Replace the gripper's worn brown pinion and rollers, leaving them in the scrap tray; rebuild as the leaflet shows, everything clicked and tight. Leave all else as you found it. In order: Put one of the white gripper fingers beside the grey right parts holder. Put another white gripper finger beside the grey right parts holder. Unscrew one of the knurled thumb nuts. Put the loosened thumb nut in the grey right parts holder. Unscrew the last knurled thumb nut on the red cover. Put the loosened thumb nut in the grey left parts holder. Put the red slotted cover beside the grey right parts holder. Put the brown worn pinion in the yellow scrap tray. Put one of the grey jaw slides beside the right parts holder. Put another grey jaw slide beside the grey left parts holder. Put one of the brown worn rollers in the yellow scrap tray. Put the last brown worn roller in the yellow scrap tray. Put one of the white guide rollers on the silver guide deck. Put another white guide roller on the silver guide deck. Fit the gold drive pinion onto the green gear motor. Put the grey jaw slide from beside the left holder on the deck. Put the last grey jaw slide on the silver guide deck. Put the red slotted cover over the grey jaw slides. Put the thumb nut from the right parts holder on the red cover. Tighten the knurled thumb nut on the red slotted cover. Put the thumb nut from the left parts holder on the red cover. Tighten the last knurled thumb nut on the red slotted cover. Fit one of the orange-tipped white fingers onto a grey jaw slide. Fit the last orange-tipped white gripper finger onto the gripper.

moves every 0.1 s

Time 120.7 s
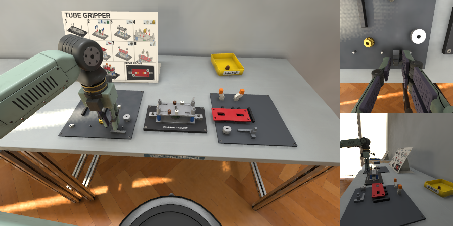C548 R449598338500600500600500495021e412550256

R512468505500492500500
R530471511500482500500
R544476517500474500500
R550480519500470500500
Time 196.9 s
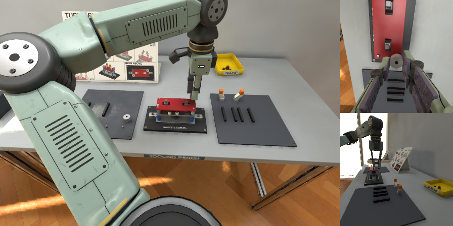C548 R520582355500600500499500600024e444532307

R500502500
hold
hold
R500502500501506500500
R500502500500514500500
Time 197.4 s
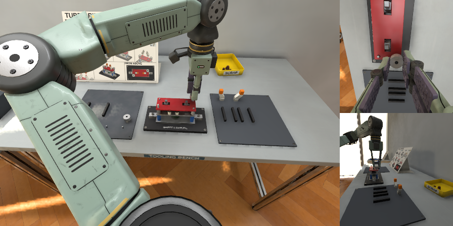C548 R520582355500600500504500600024e444532308

R500502501500533500500
R500502501500551500500
R500502501500560500500e497527513
R500502501500563500500
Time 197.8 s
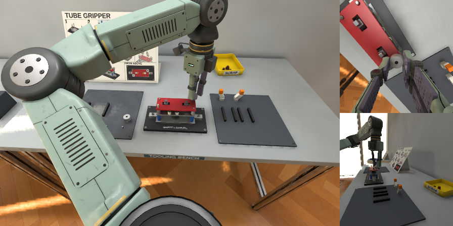C548 R520582355500600500568500573024e443540311

R499502501500562500500e499518508
R499502501500563500500e499509503
R500502501500563500500e499500499
R500502501500562500500e500502501
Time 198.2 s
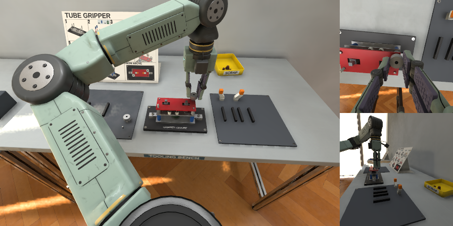C548 R520582355500600500600500503024e443544313

R500502501500562500500e499501500
R500502501500563500500e500502501
R500502501500562500500e499497498
R500502501500563500500e500502501
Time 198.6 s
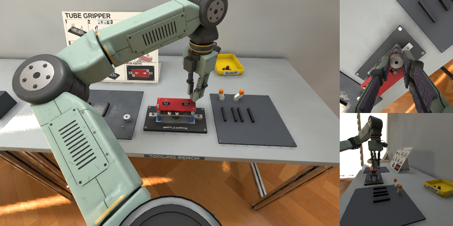C548 R520582355500600500557500418024e443544313

R500502501500563500500e499500499
R500502501500563500500e500505502
R500502501500563500500e500500500
R500502501500564500500e501503502
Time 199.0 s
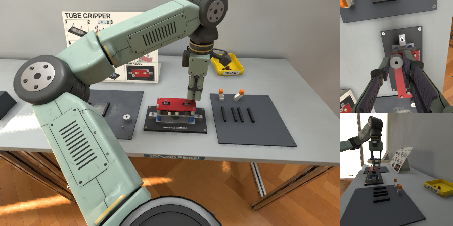C548 R520582355500600500481500402024e443544314

R500502501500562500500e500498499
R500502501500563500500e500500500
R500502501500561500500e499499499
R500502501500562500500e500502501
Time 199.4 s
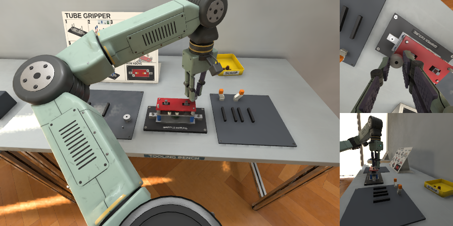C547 R520582355500600500407500463024e443544314

R500502501500563500500e500500500
R500502501500562500500e500503501
R500502501500563500500e500501500
R500502501500559500500
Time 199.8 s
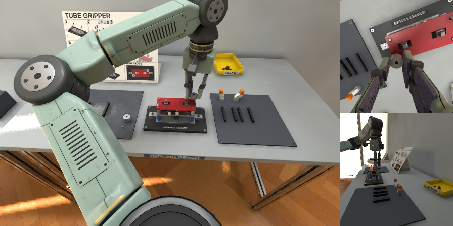C547 R520582355500600500408500539024e444544314

R500502501501537500500
R500502501500515500500
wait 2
R500500500
hold
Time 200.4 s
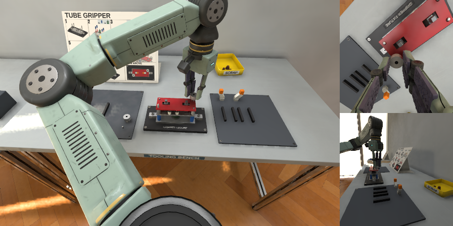C548 R520582355500600500426500567024e444547315

hold
hold
R500501501500495500510
R500502501500486500509
R500502501500467500500
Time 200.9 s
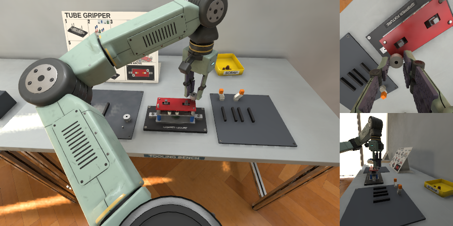C548 R520582355500600500420500560030e444546314

R500501500500449500500
R500500500500439500500
R500500500500437500500e501474487
R500499500500438500500e501484492
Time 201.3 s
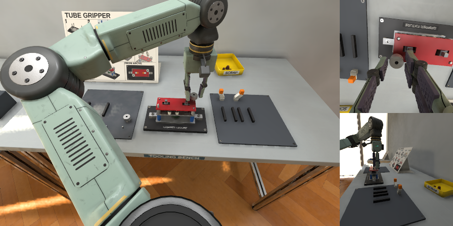C548 R520582355500600500400500495033e444538310

R499499500500439500500e501492496
R500500501500438500500e499501500
R500500501500438500500e500500500
R500500500500438500500e499501500
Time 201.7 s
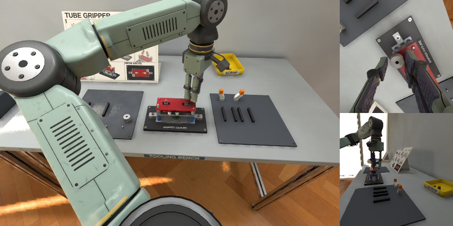C548 R520582355500600500441500419033e444536310

R499500500500439500500e499501500
R499500500500438500500e499499498
R500500500500438500500e500501500
R500500499500438500500e500498499
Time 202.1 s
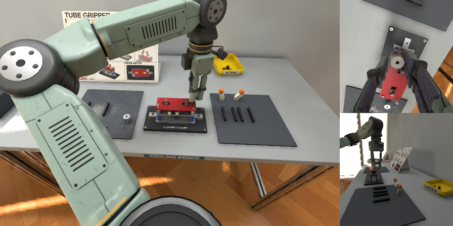C548 R520582355500600500526500403033e444536309

R500500499500437500500e499501500
R499500500500437501500e500500500
R500501500500438500500e500499499
R500500500500439500500e500500500
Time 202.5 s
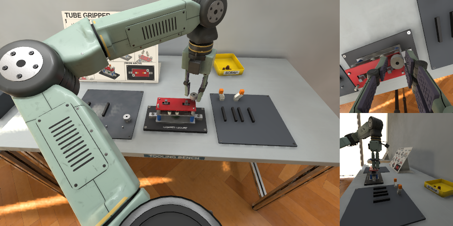C548 R520582355500600500592500461033e444535309

R500500499500438500500e500502501
R500500500500438500500e501502502
R500500500500437500500e500502501
R500500500500437500500e500498499
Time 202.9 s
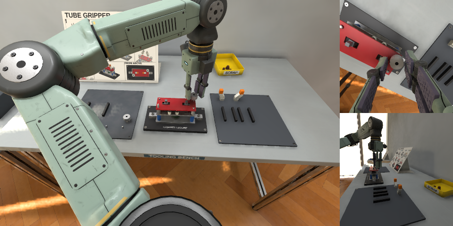C548 R520582355500600500582500557033e443536309

R501500499500438500500e500501501
R501500499500439500500e501496498
R501500500500443500500
R500500500500463500500
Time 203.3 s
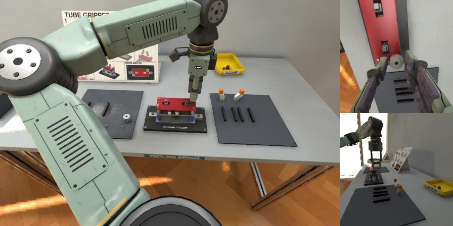C548 R520582355500600500508500600033e444533308

hold
hold
hold
R500500500500506500487
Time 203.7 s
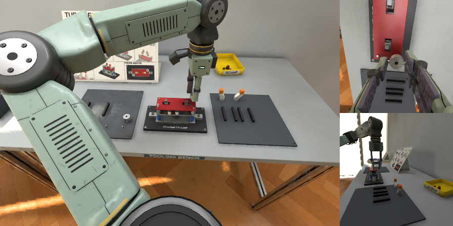C548 R520582355500600500497500600033e444532307

R500500500500514500500
R500500501500533500500
R499500500500551500500e497523512
R499500501500559500500
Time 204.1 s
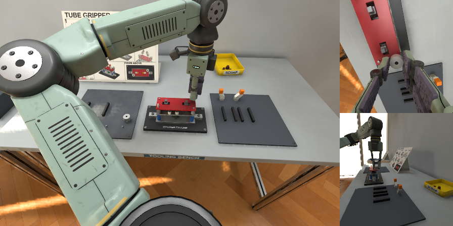C548 R520582355500600500540500592025e443537310

R499500501500561500500
R499500501500561500493e500516508
R499500501500561500504e500508504
R499500501500563500500e500503501
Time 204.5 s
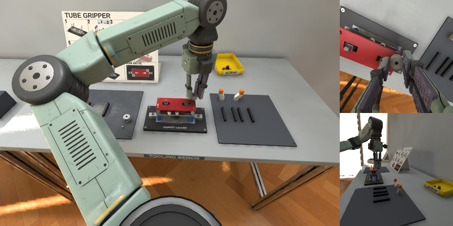C548 R520582355500600500596500527024e443544313

R500500501500563500500e500501500
R500500501500562500500e499497498
R500500501500562500500e500499500
R500500501500562500500e499499499
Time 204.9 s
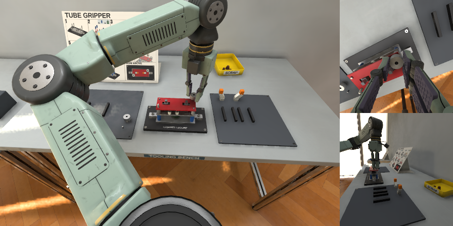C548 R520582355500600500581500441024e443544314

R500500501500562500500e500503501
R500500501500561500500e499499499
R500500501500562500500e499501500
R500500501500563499500e499497498
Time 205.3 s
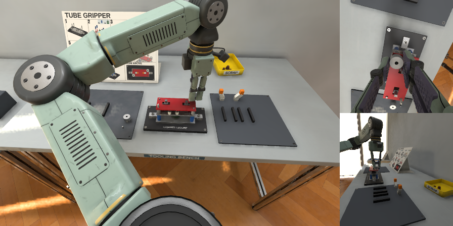C548 R520582355500600500505500400024e443545314

R500500501500562500500e500502501
R500500501500561500500e500498499
R500500501500563500500e500502501
R500500501500563500500e500498499
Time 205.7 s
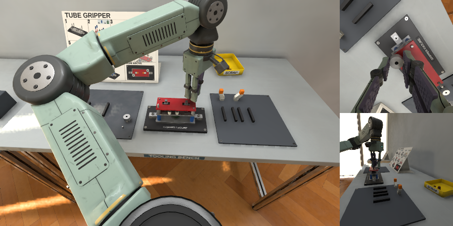C548 R520582355500600500425500434024e443545314

R500500501500562500500e500499500
R500500500500562500500e500497499
R500500500500562500500e500501500
R500500500500562500500e499500499
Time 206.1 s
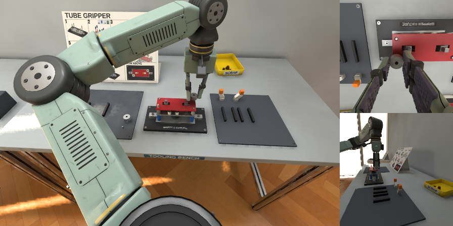C548 R520583355500600500400500507024e443545314

R500500500500557500500
R500500500500537500500
R500500500500514500500
hold
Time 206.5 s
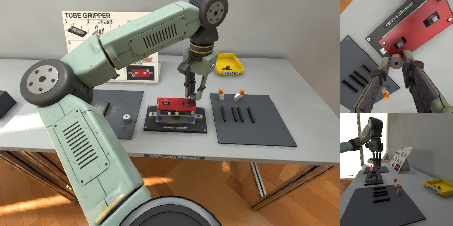C548 R520583355500600500425500567024e444547315

hold
R500500500500495499510e499495497
R500500501500486500509
R500500501500467500500
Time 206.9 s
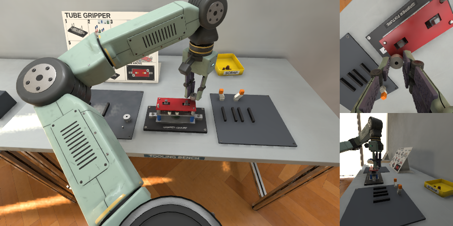C548 R520583355500600500420500560024e443545314

R500500501500449500500
R500500501500440500500
R500500501500437500500
R500500501500437500500e501487493
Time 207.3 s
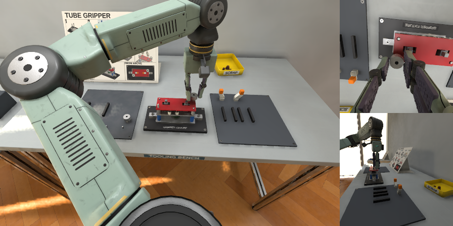C548 R520583355500600499400500496028e444537310

R500499500501438500500e500494496
R500499500500439500500e500499499
R499499500500438500500e499501500
R499500500500438500500e500498499
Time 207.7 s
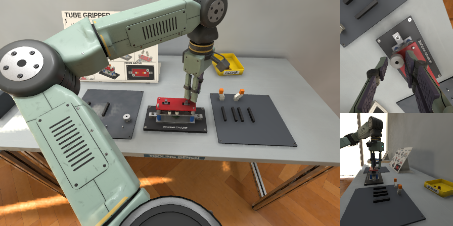C548 R520582355500600500450500413033e444536309

R500500500500437500500e500501501
R500500500500438500500e500498499
R500500500500439500500e500500500
R499500500500438500500e500500500
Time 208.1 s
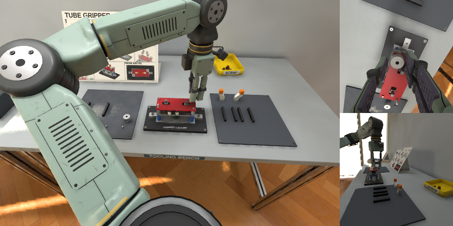C548 R520582355500600500536500407033e444535309

R500500500500437500500e500501500
R499500500500438500500e499503501
R500499499500437500500e500501501
R500500499500439500500e500500500
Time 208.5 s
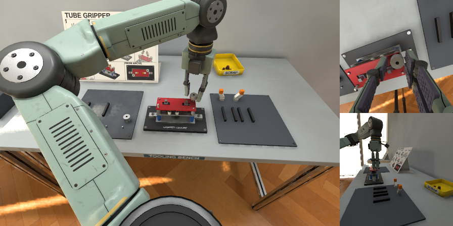C548 R520582355500600500596500472033e443536309

R500500499500439500500e500501500
R500500500500439500500e500498499
R500499500500438500500e500501501
R500499500500438500500e501497499
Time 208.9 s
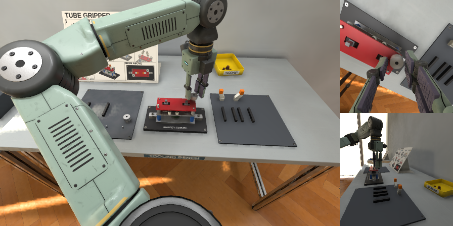C548 R520582355500600500582500557033e443536309

R501500500500438500500e501499500
R501500500500439500500e502492497
R500500500500443500500e502491496
R500500500500462500500
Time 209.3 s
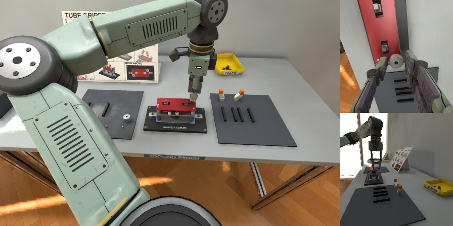C548 R520582355500600500519500598033e444533308

hold
R500500500
R499500500500500500500
hold
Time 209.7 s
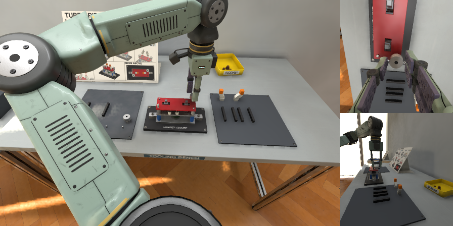C548 R520582355500600500497500600033e444532307

R500500500500501500486
R500500500500506500500
R500500500500514500500e499509505
R500500500500533500500
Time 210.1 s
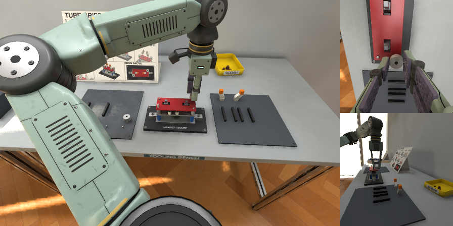C548 R520582355500600500506500600025e444534308

R500500501500551500500
R500500500500560500500
R500500500500562500493
R500500500500562500504e500512506
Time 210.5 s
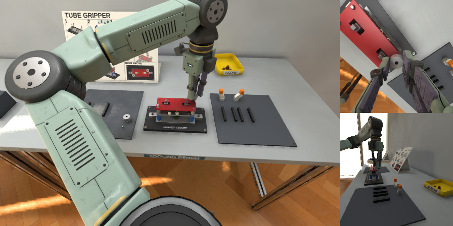C548 R520582355500600500575500566024e443543312

R500500501500563500500e500509504
R500500500500562500500e500501500
R500500500500561500500e500503501
R500500500500562500500e501498500
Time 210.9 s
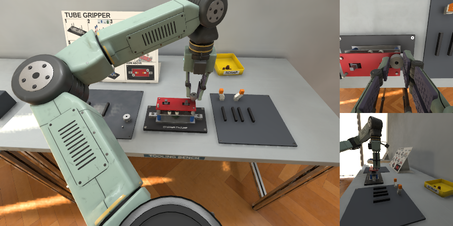C548 R520582355500600500598500482024e443544313

R500500501500562500500e500499500
R500500501500563500500e500497499
R500500501500563500500e501501501
R500500501500562500500e500500500
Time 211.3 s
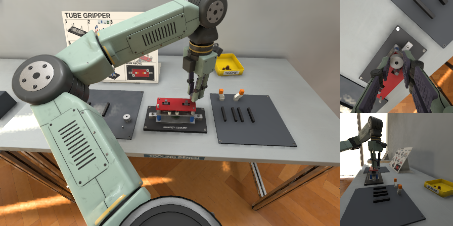C548 R520582355500600500557500418024e443544313

R500500501500563500500e500498499
R500500501500563500500e500499500
R500500501500562500500e500500500
R500500501500562500500e500502501
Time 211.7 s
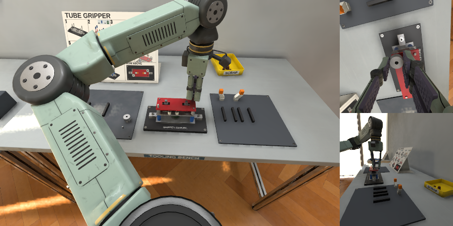C548 R520582355500600500471500404024e443544313

R500500501500562500500e500500500
R500500501500561500500e500502501
R500500501501562500500e500498499
R500500501501563500500e501501501
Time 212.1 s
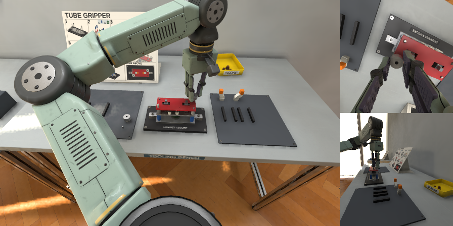C548 R520582355500600499403500474024e443544314

R500500501501561500500e500498499
R500500501500562500500e500502501
R500500501500558500500
R500500501500538500500
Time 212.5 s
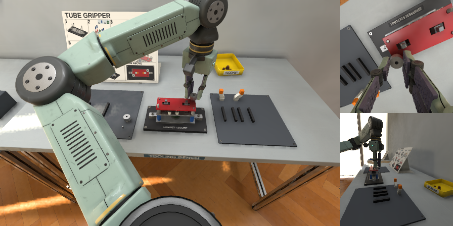C548 R520582355500600499418500558024e444546315

hold
hold
hold
R500500501501494499510
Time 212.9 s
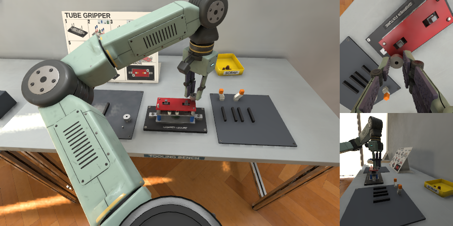C548 R520582355500600499426500567024e444547315

R500500501501485500509
R500500501500467500500
R501500500500449500500
R500500500500440500500
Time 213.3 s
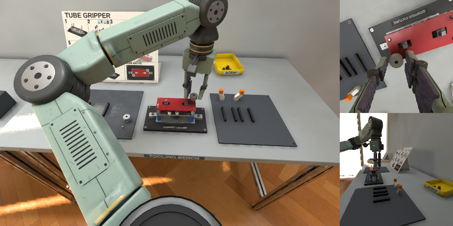C548 R520582355500600500404500529033e443543313

R500500500500439500500e500475487
R500500501500438499500e500482490
R499499501500437500500e500489494
R499499500500438500500e500499499
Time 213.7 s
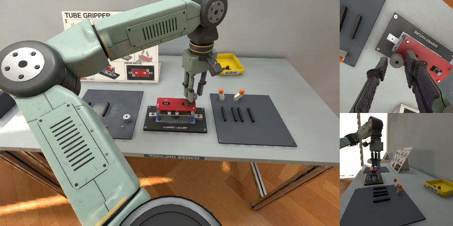C548 R520582355500600500412500453033e444536310

R500500500500438500500e500497498
R500501500500437500500e499502500
R500500500500438500500e500500500
R500500500500439500500e499501500
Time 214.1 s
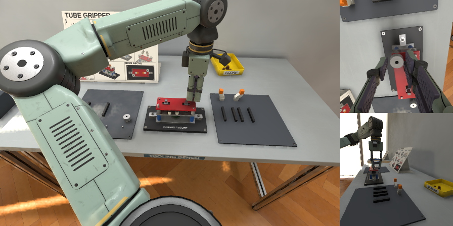C548 R520582355500600500482500402033e444536309

R499499500500439500500e499501500
R499500500500437500500e499501500
R500500500500437500500e500502501
R500500499500439500500e500502501
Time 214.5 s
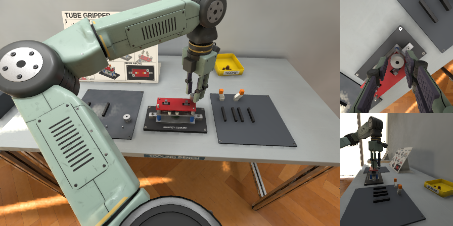C548 R520582355500600500574500432033e443536309

R500500499500439500500e501499500
R500500500500438500500e500500500
R500500500500438500500e501497499
R500500500500438500500e500501501
